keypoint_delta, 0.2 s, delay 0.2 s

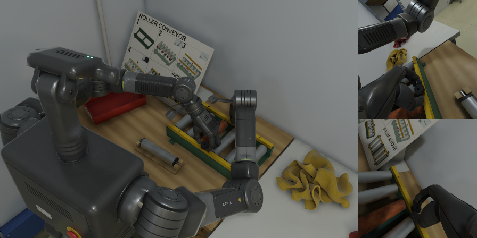R 221 943 886, 0 100 -1, 15 1 99, 20, tips 16 31 124, 24 65 125, 7 67 125, -10 40 59, -21 40 54. L 102 942 758, 0 100 0, -81 0 59, 30, tips 13 -24 124, 24 -69 125, 6 -69 125, -9 -41 58, -22 -40 53. Base. Camera 1026, 1 73 68, 100 -1 0

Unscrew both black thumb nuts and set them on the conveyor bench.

R502499499523501523479500483t502526490i498485495m499486494r500502497l500502497 L501501499535500513464500486t501496501i499503501m501503501r499500508l500502507 B500500500
